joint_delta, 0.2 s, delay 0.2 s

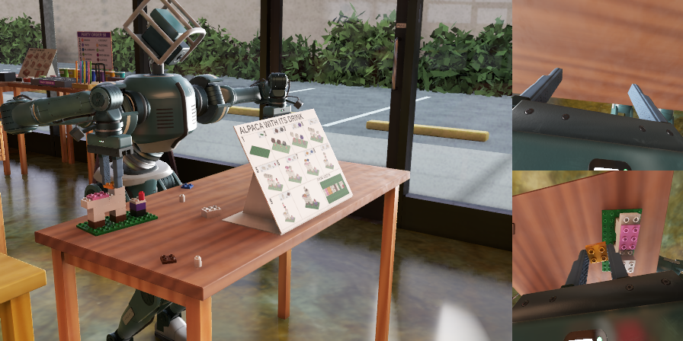R joints 123 84 -110 103 -84 101 -79, 382 -459 134, 1 1 -100, -99 -13 -1, 31. L joints 113 94 -96 137 102 -104 44, 269 351 117, -1 0 -100, 0 -100 0, 110. Torso joints 221. Base. Camera 1520 -1263 503, -62 74 -24, 77 64 1

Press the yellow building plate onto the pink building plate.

R504595527602487543626469 B500500500
